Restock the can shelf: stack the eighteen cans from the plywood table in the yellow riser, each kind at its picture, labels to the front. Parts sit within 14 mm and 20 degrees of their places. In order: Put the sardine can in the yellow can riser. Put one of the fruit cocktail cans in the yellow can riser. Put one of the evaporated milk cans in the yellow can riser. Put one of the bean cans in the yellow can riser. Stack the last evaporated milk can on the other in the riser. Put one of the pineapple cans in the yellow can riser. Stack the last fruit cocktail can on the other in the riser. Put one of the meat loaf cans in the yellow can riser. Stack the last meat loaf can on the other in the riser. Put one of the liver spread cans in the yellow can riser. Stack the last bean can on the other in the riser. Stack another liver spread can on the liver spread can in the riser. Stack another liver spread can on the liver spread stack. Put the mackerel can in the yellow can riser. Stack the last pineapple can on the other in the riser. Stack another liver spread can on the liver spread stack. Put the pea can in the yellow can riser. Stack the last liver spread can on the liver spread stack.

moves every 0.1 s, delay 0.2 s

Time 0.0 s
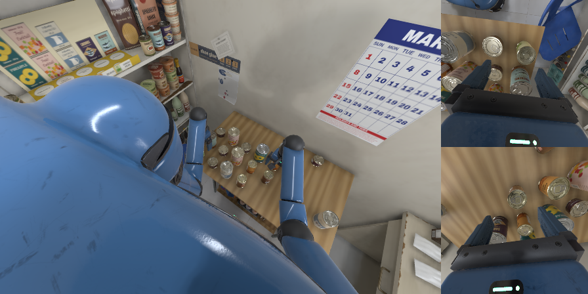C558 R565688331500600500427500568094e550640253 L469688371500600500427500568094e463654295 E542558

hold
E490498
E465493
E432486
E401479
E383475
E383475
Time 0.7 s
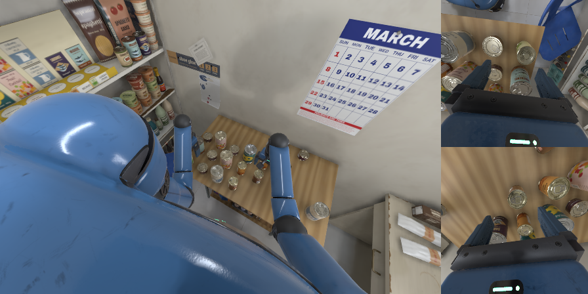C556 R552689339500600500419500559094e546641260 L452689367500600500419500559094e455654291 E535556

E400479
E433486
hold
hold
hold
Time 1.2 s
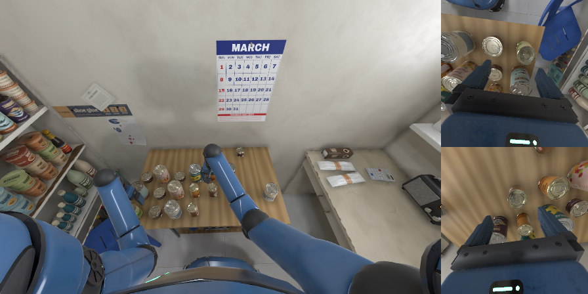C549 R482691352500600500400500504094e521643284 L384691321500600500400500505094e428657259 E502549

hold
hold
hold
R500496497502500500500 L506496504502501500500
R501492494505500500500 L514492510505503500500
R501486488508500500500 L524486517509506500500
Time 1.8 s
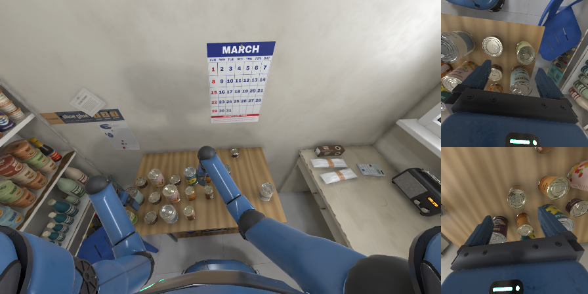C549 R479691352500600500400500501094e520643284 L381691318500600500400500502094e427657257 E500549

R502481483511499500500 L533480522512508499500
R502477480514499500500 L538477526513508498500
R502475479515500500500 L540476527514508498500
R501475479515500500500 L540476528514509498500
R501477481514499500500 L539476528514509497500
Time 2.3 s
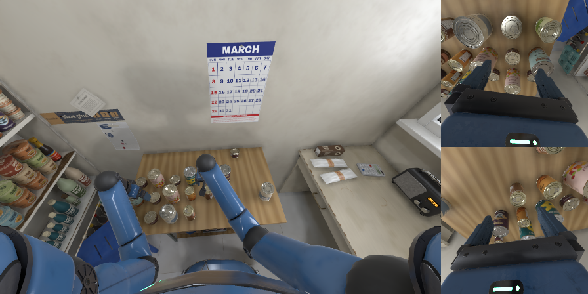C549 R479681344500598520400500501094e523650273 L398682329503598519401500514094e431658255 E500549

R501480484511499500500 L535479525512508497500
R501484487509500500500 L529483520510507497500
R501489491507500500500 L521488514507505497500
R500493495504500500500 L513492509505503498500
L506496504
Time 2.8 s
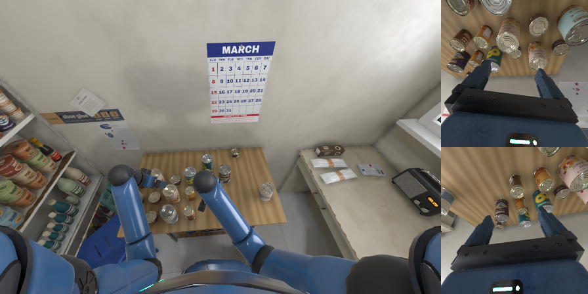C549 R480670335500591542400500500094e528655260 L417671342512591539404500529094e434658254 E500549

R500499499
hold
R500500500
B499500501
B494500511
B485501528
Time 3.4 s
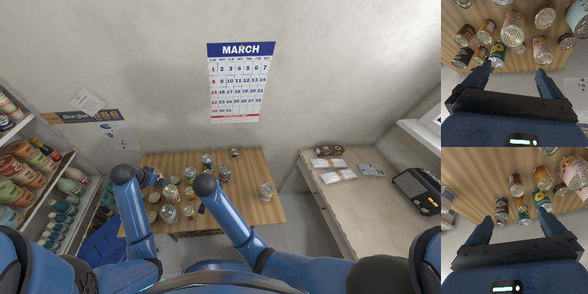C549 R480669334500590544400500500094e529655258 L419669343514590542405500530094e434658254 E500549

L499499498 B477501545
B472501554
B471501554
B475501545
B485501529
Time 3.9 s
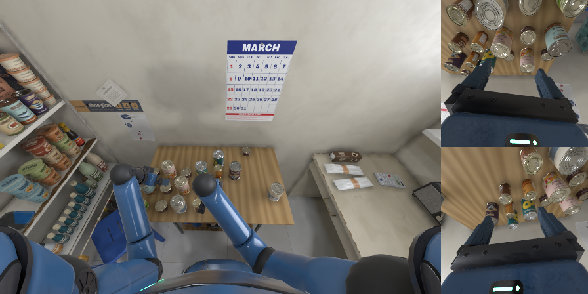C549 R480669334500590543400500500094e529655257 L419669343513590541405500530094e434658253 E500549

B495500511
hold
hold
hold
hold
